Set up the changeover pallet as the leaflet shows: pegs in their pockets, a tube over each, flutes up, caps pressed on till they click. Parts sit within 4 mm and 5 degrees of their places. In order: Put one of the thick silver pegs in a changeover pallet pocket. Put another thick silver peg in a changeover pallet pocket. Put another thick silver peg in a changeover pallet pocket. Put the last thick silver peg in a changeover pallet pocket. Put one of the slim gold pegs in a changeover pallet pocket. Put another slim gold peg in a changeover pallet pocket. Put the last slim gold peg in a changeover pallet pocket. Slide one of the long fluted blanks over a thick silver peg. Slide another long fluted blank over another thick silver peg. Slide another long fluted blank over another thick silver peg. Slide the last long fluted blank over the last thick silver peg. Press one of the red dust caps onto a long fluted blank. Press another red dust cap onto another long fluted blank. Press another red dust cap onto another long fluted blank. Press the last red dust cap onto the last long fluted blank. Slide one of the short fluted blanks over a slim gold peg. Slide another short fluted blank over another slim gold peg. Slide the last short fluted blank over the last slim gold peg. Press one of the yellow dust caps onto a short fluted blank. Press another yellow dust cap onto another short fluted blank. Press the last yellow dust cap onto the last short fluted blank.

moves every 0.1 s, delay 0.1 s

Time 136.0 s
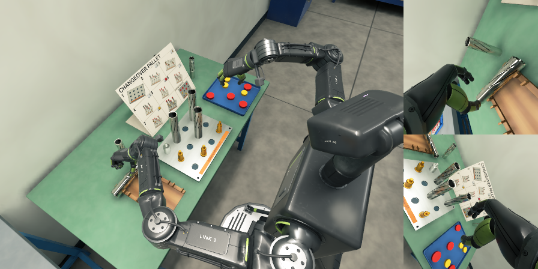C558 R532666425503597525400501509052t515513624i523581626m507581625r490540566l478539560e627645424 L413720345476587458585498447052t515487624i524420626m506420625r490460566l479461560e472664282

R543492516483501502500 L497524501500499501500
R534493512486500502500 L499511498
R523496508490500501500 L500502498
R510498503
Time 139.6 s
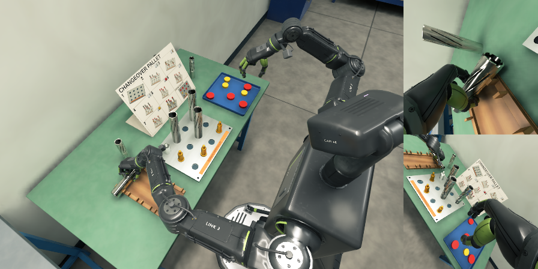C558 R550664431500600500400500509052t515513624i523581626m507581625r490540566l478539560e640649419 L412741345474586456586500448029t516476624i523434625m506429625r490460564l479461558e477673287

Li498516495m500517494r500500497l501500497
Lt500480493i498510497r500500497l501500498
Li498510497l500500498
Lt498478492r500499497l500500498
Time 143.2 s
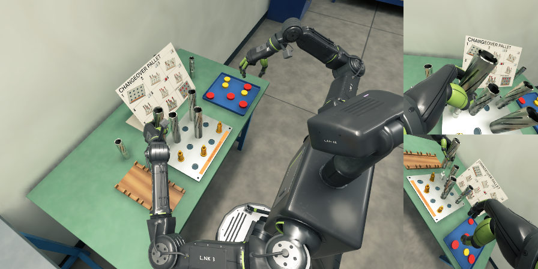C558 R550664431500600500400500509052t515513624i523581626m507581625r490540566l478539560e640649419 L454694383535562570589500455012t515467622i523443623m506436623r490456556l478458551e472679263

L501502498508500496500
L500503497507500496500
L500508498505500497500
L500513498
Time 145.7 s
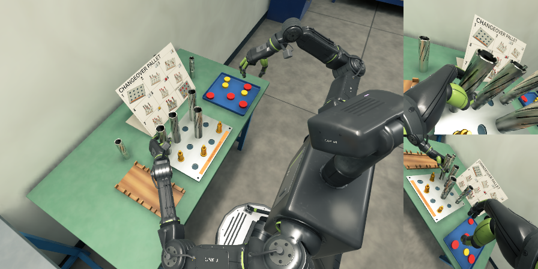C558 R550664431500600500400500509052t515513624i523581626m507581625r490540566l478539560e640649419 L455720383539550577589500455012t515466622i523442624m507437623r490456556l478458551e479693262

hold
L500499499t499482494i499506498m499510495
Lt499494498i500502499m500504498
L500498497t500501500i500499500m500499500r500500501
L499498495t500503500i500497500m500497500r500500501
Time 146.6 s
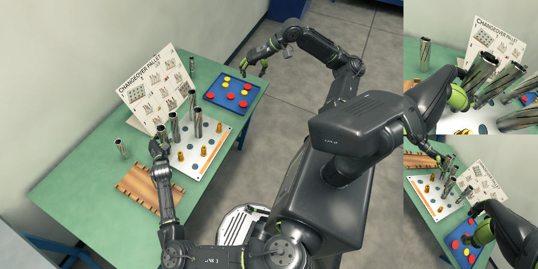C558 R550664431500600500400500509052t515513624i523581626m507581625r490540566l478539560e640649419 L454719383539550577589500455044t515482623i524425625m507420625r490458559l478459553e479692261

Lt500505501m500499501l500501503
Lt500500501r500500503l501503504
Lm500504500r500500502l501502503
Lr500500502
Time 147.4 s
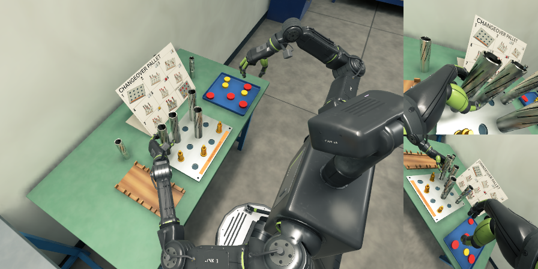C558 R550664431500600500400500509052t515513624i523581626m507581625r490540566l478539560e640649419 L454720383539550577589500455051t515487624i524420625m506420625r490459565l479462559e479692261

R500500499t500495500i500505500m500505500 L501497498
R498507506500504500500 L501485498r500500501
R496516515500509500500 L500472498
R494527523500513500500 L500458499
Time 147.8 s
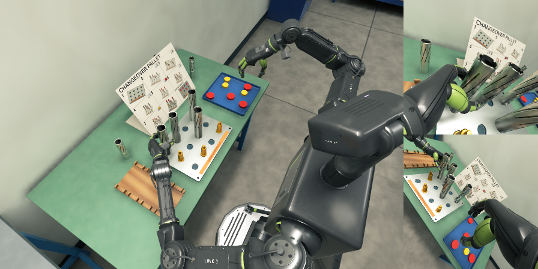C558 R549667435500600500401500516061t515509624i523585626m507585625r490540566l478539560e640649419 L454714382539550577589500455051t515487624i524420625m506420625r490460566l478461559e478691260

R493536528500516500500 L501450499
R493541530501518500500 L502445497500501501500e487475499
R492541530501518500500 L502445493
R492540530501518500500 L501447486499503502500
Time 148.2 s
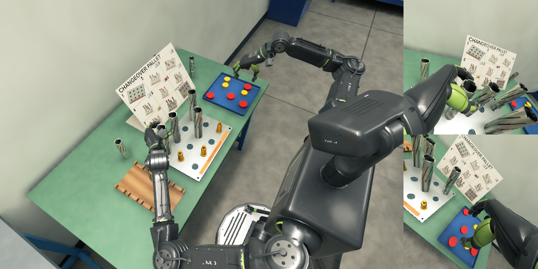C558 R545685448501600499409501540062t515508624i523585626m507585625r490540566l478539560e639650419 L454691382539551577589501455051t515486624i524420625m506420625r490460566l478461559e473682259

R492540530501518500500 L501451478497506504500
R491542530501518501500 L501459466496508507500
R491542530501517501500 L501470456495510510500
R492541530501517500500e477502510 L501482450495512511500
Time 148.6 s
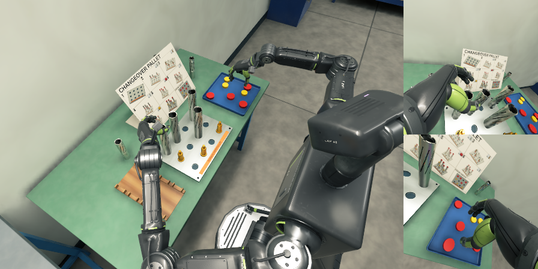C558 R541703462500600499422501563062t515508624i523586626m507585625r490540566l478539560e633651422 L455674368541559569583506445051t515486624i524420625m506420625r490460566l478461559e469671249

R492542528501516500500e474502510 L501489448494514511500e500491478
R494546523501513500500e474504509 L501494448493514512500e505488461
R496547517501510500500 L502496448494514512500
R498540508501506501500 L502492448494513512500
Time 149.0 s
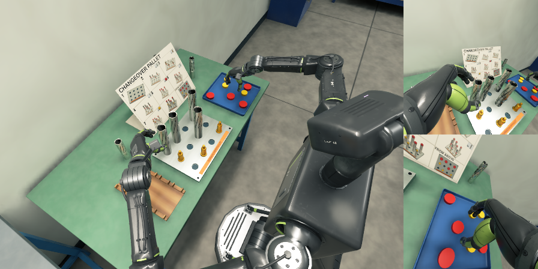C558 R539723473501600499436501577062t515508624i523586626m507585625r490540566l478539560e622653426 L455671345542572555569514429051t515486624i524420625m506420625r490460566l478461559e471665232

R499531502501503501500 L502495449493514512500
R500517499 L501495450494514512500
L501495450494514512500
L502495450493513511500
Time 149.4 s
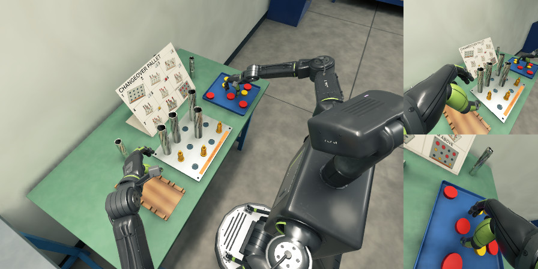C558 R538733474500600499439500579062t515508624i523586626m507585625r490540566l478539560e619655427 L456669323537584539551517415051t515486624i524420625m506420625r490460566l478461559e476661218

R500498499 L502496450493513511500
L502496450493514512500
L501496450493514512500
L501495449493513512500
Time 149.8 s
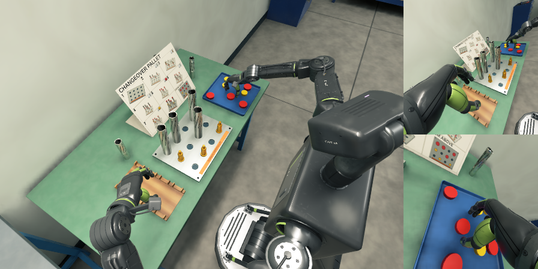C558 R538732474500600500438500579062t515508624i523586626m507585625r490540566l478539560e619655427 L456667301528593524530515406051t515486624i524420625m506420625r490460566l478461559e483658208

L502495448493513512500
L502496448493513512500
L502496447493514512500
L502496447493513511500
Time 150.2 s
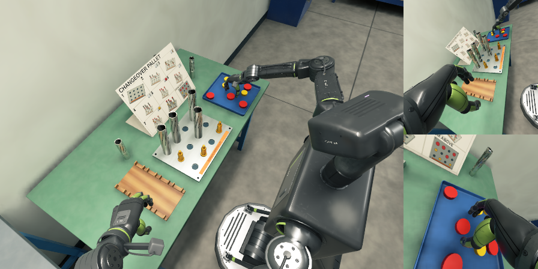C558 R538732474500600500438500579062t515508624i523586626m507585625r490540566l478539560e619655427 L457665278514599510508509401051t515486624i524420625m506420625r490460566l478461559e491653197

L502496448493512511500
L502496456494510509500
L502497468496508506500
L501498482497505504500
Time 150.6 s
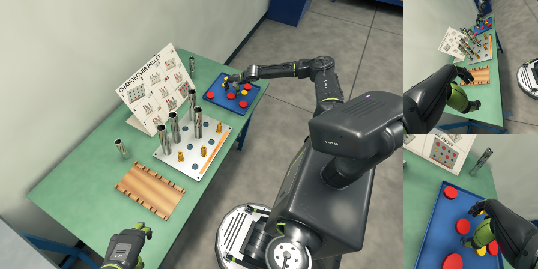C558 R538732474500600500438500579062t515508624i523586626m507585625r490540566l478539560e619655427 L457664259501600501492501400051t515486624i524420625m506420625r490460566l478461559e500649190

L500499493
hold
hold
hold
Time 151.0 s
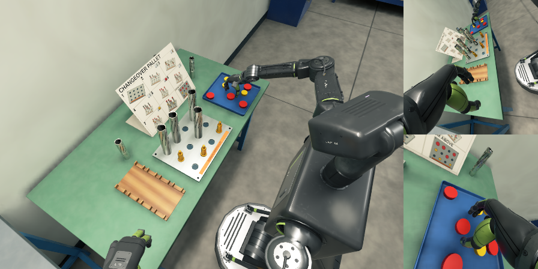C558 R538732474500600500438500579062t515508624i523586626m507585625r490540566l478539560e619655427 L457664258500600499490499400051t515486624i524420625m506420625r490460566l478461559e500649190

hold
R501498500
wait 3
R500508500t500506500i500496500m500495500
R500516501
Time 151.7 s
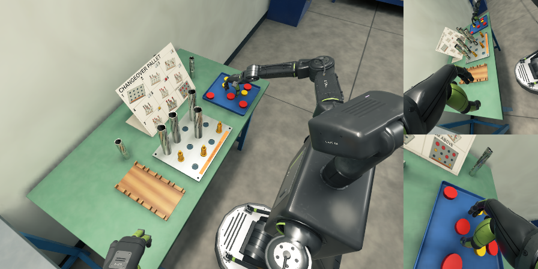C558 R538732474500600500438500579062t515509624i523585626m507585625r490540566l478539560e618656427 L457664258500600499491499400051t515486624i524420625m506420625r490460566l478461559e500649190

R500519501i500496500m500495500
R500516500t500504500i500495500m500495500
R501509499t500504500i500495500m500495500
R502502499i500495500m500495500
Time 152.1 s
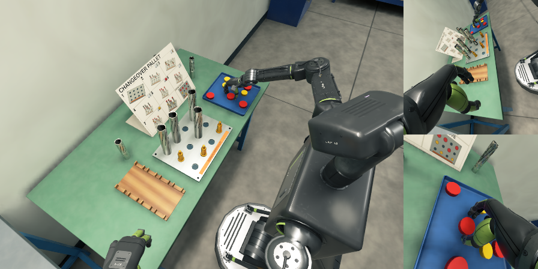C558 R537740475500600500438500579049t515515624i523580626m507578625r490540566l478539560e615658427 L457664258500600499491499400051t515486624i524420625m506420625r490460566l478461559e500649190

Rt500504500i500495500m500495500
Rt500504500i500495500m500495500
Rt500499500i500494500m499500500
Rt500505499i500497499m500498499
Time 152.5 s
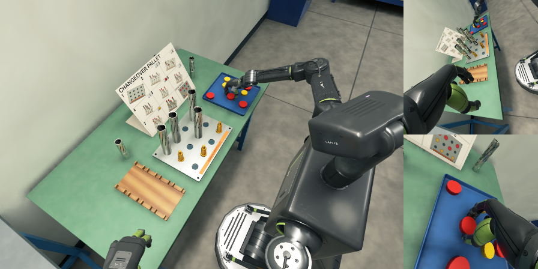C558 R538741474500600500438500579042t515517625i524574626m506574626r490540566l478539560e615658427 L457664257500600499491499400051t515486624i524420625m506420625r490460566l478461559e500649190

Rt501517497i499493498m500493498r500500498l501501498
Rt502529493i499489497m500487496r500500497
Rt503531492i499486497m499486496l501500497
Ri499484496m499485495r500500497l501500498
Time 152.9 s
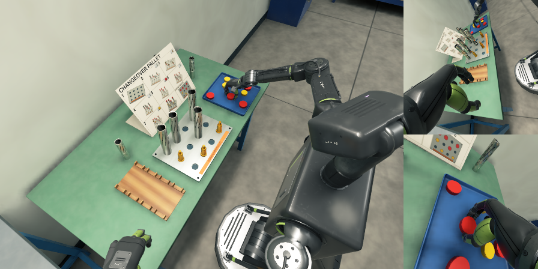C558 R538741475500600500438500579039t515520624i524573625m506573625r490540563l479539557e615658427 L457664258500600499491499400051t515486624i524420625m506420625r490460566l478461559e500649190

Rr500500497l501500498
R500496500l500500498
R500485500t503530491r500500497l500500498
R501471500
R501457500r500501497l500501498
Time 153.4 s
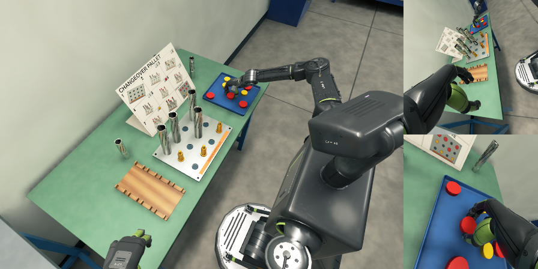C558 R538737475500600500439500579038t515519624i525573625m506573625r490540560l479540554e618656427 L457664258500600499491499400051t515486624i524420625m506420625r490460566l478461559e500649190

R500448499
R500445499
R500444499r500501498l500501498
R499444498e505488499 Le500501500
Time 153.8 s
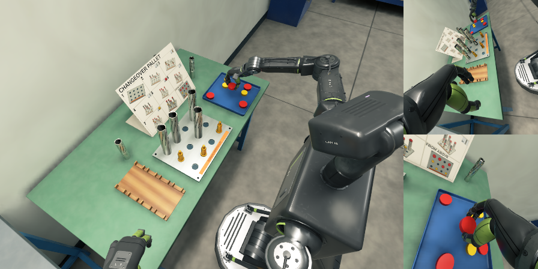C558 R538714474500600500438500579038t515520624i525573625m506573625r490541558l478541553e623652426 L457664257500600499491499400051t515486624i524420625m506420625r490460566l478461559e500649190

R497446495500499499500e502488499
R493449487500497499500r500501499
R489454477500496500500
R484463468500494500500
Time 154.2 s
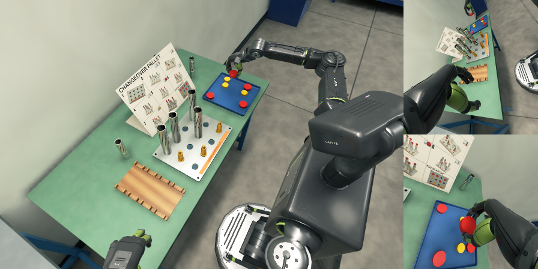C558 R535692470500600500436500577038t515520624i525573625m506573625r490542556l478541551e623647426 L457664258500600499491499400051t515486624i524420625m506420625r490460566l478461559e500649190

R480473460500492500500
R478484454500491500500
R477491452500491500500
R476495452499491500500e484493503
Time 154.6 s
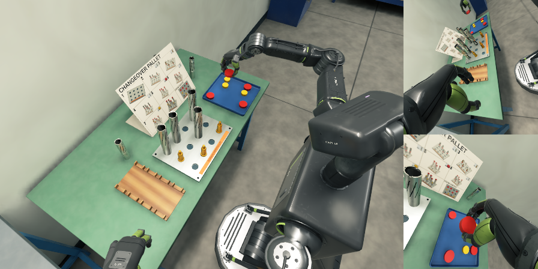C558 R527682452500600501427500569038t515520624i525573625m506573625r490542556l478541551e619646427 L457664257500600499491499400051t515486624i524420625m506420625r490460566l478461559e500649190

R475496452499490500500e481491503
R474496453500490500500
R472497455500491500500
R469496456499491500500
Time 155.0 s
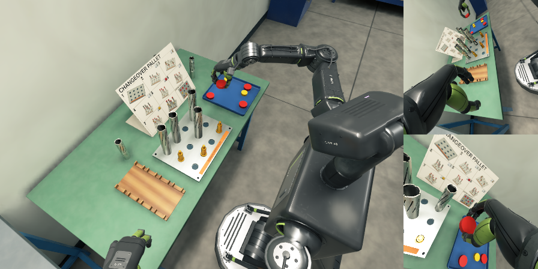C558 R515680432500600501418500558038t515520624i525573625m506573625r490542556l478541551e609642428 L457664257500600499491499400051t515486624i524420625m506420625r490460566l478461559e500649190

R467496457499490500500
R465496460499490501500e461491498
R463496462500490501500e460491496
R461496464500490500500e456492493
